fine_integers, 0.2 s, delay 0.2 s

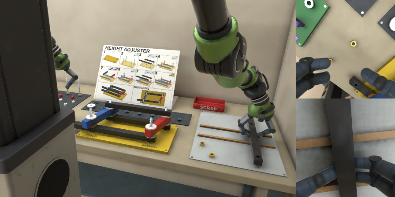R 593 -461 10, -2 9 -100, 1 100 9, 19, tips 0 -18 128, 12 18 131, -12 18 130. L 516 327 137, -3 4 -100, 57 -82 -5, 43, tips 0 31 130, 12 -30 131, -12 -30 131. Base. Camera -315 -298 496, 89 26 -38, 28 -96 2
59259,-46132,1010,-150,-31211,-1478,1931,0,-1843,12849,1152,1789,13061,-1152,1806,13012,51557,32749,13668,-29509,-9288,282,4312,0,3060,12995,1152,-2974,13115,-1151,-2951,13085,0,0,0

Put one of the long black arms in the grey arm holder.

59213,-45900,1041,-148,-31205,-1477,477,0,-961,12371,1151,962,12719,-1152,1077,12684,51561,32746,13676,-29505,-9302,284,4309,0,3040,12978,1151,-2985,13106,-1151,-2912,13075,-9,1,1
